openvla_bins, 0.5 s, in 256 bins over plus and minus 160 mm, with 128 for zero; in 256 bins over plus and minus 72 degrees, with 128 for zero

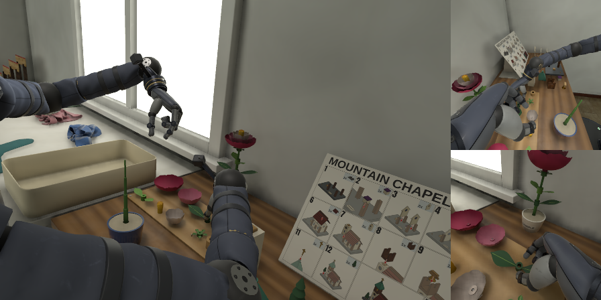R -40 181 832, -48 71 51, 52 -24 82, 16, tips 15 25 125, 15 68 125, 7 44 74, -10 40 66, -21 39 60. L -183 -47 800, -24 94 -22, -95 -19 24, 16, tips 15 -25 124, 15 -69 125, 7 -43 74, -10 -40 66, -22 -39 59. Camera 503, 11 -93 -35

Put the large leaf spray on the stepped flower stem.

122 139 135 128 128 128 44 128 128 128 128 128 128 128 128 128 128 128 128 128 128 128 128 128 128 128 128 128 43 128 128 128 128 128 128 128 128 128 128 128 128 128 128 128
